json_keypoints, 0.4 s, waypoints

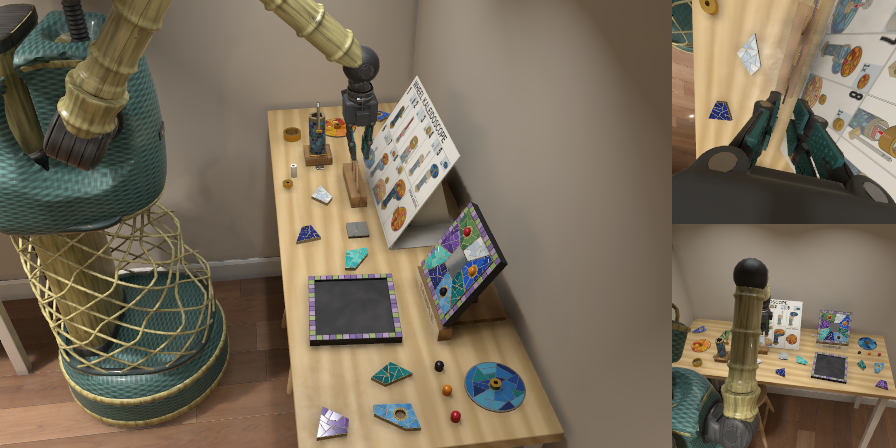R 724 -122 959, 0 0 -100, 100 9 0, 21. Camera 607 -1490 1808, 3 78 -62, 100 -4 0
{"arm": {"points": [723.9, -122.0, 1078.9, 703.8, -123.7, 958.8, 744.6, -119.9, 958.9]}}

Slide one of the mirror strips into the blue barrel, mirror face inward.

{"arm": {"points": [722.7, -121.8, 1045.2, 706.0, -123.1, 925.2, 739.9, -120.0, 925.3]}}
